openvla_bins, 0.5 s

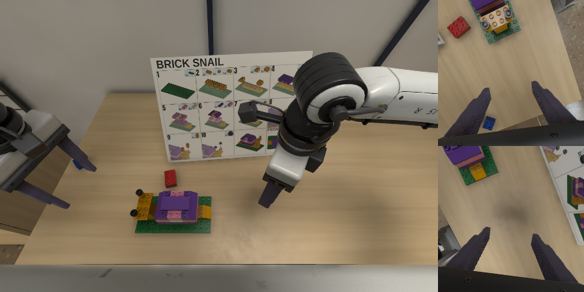R 120 87 425, -1 58 81, 50 -70 51, 80. L -320 86 424, 0 58 81, -27 78 -56, 80. Base. Head 0 54. Camera 523, 0 -58 -81

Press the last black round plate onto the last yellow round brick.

done
